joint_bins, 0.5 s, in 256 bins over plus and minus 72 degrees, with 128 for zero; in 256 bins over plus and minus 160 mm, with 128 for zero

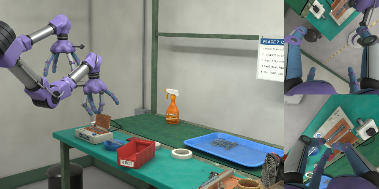R joints 42 -3 69 47 -136 75, 719 -238 164, 8 -3 -100, 92 -39 9, 160, tips 0 -39 179, 13 0 179, 0 140 161, -13 0 179. L joints 73 -22 39 54 -149 147, 737 -9 358, 0 0 -100, -39 -92 0, 195, tips 0 110 179, 110 0 179, 0 -110 179, -110 0 179. Camera -902 -1278 616, 89 42 -19, 43 -90 1

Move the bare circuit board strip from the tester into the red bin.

132 128 115 122 138 122 209 128 128 128 128 128 128 128 128 128 128 128 128 128 128 128 128 128 128 255 128 128 128 128 128 128 128 128 128 128 128 128
